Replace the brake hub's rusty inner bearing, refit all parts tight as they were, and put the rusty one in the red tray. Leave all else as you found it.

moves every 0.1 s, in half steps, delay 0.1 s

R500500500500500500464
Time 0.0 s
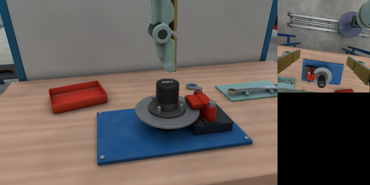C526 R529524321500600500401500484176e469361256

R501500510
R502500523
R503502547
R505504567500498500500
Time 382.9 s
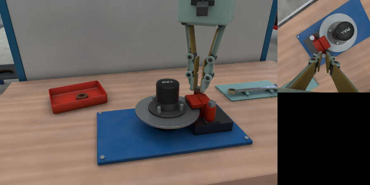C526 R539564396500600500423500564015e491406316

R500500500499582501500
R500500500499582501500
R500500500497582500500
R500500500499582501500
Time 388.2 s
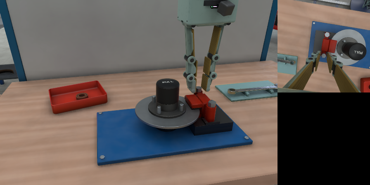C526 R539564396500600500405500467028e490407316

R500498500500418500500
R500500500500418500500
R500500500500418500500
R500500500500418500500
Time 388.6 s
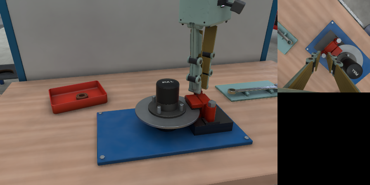C526 R538564396500600500442500419028e491407316

R500500500500418500500
R500500500500418500500
R500500500500418500500
R500500500500434500500
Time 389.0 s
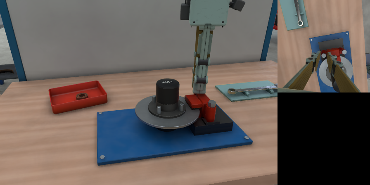C526 R539564396500600500500500400028e491407316

R500500500500466500500
hold
R500500500500500500500
hold
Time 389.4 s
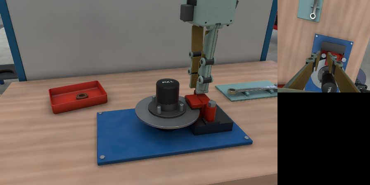C526 R539564396500600500523500403028e491407316

R500500500500500500472
R500500500
hold
hold
hold
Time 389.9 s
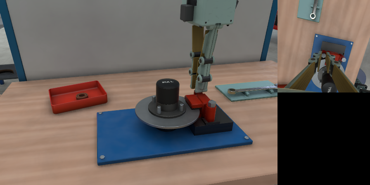C526 R539564396500600500523500403016e491407316

hold
hold
hold
R500500500500516500500
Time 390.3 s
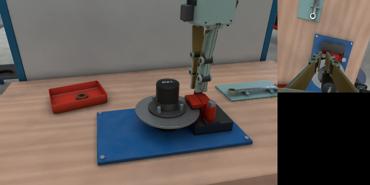C526 R539564396500600500523500403015e491407316

R500500500500548500500
R500500500500574500500
R500500500500582500500
R500500500500582500500
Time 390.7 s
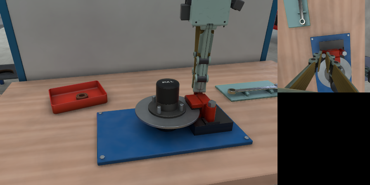C526 R539564396500600500476500403015e491407316

R500500500500582500500
R500500500500582500500
R500500500500582500500
R500500500500582500500
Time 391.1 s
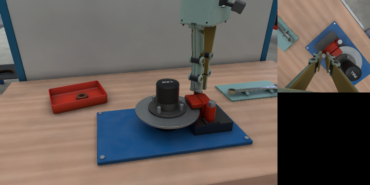C526 R539564396500600500424500434015e491407316

R500500500500582500500
R500500500500582500500
R500500500500582500500
R500500500500582500500
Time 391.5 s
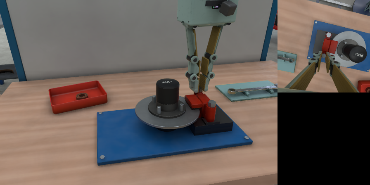C526 R539564396500600500400500491015e491407316

R500500500500582500500
R500500500500582500500
R500500500500582500500
R500500500500584500500
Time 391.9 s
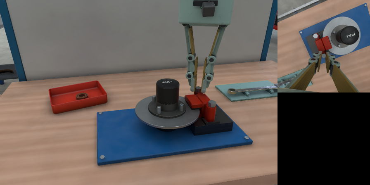C526 R539564396500600500412500548015e491407316

R500500500500500500500
hold
hold
hold
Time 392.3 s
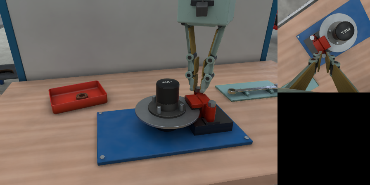C526 R539564396500600500414500550015e491407316

hold
R500500500500496500500
R500500500500506500500
R500500500500516500500
R500500500500518500500
hold
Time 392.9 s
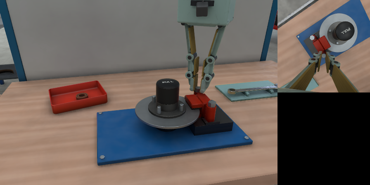C526 R539564396500600500415500553015e491407316

hold
R500500500500508500517
hold
hold
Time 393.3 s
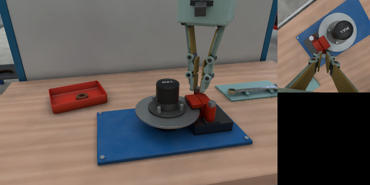C526 R539564396500600500417500555020e491407316

hold
R500496500
R500476500
R499450499500500500540
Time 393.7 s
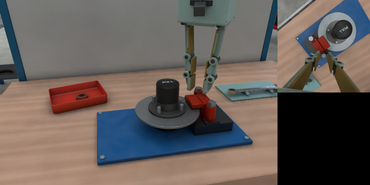C526 R539564396500600500418500557032e490406316

R489432485500500500540
R481426474500500500540
R477426467500500500540
R477426467499500501533
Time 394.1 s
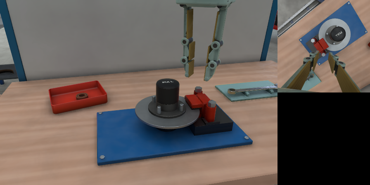C526 R536549392501600501418500557054e485395307

R476426468
R477426469
R481440474
R486458483
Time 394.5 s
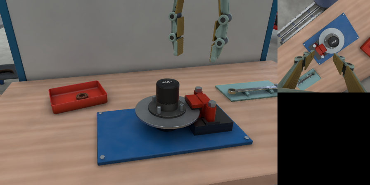C526 R531534385501600501418500557080e479385298

R492480491
hold
hold
hold
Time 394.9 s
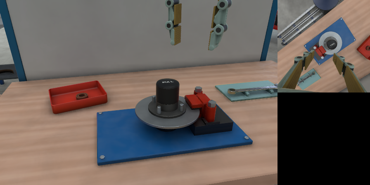C526 R530530383500600500418500557080e478384297

hold
hold
hold
hold
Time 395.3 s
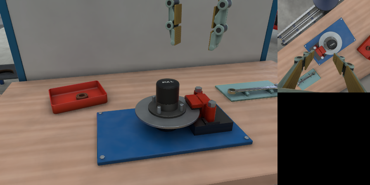C526 R530530383500600500418500557080e478384297

hold
hold
hold
hold
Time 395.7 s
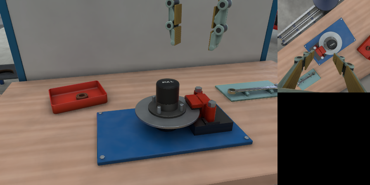C526 R530530383500600500418500557080e478384297

done
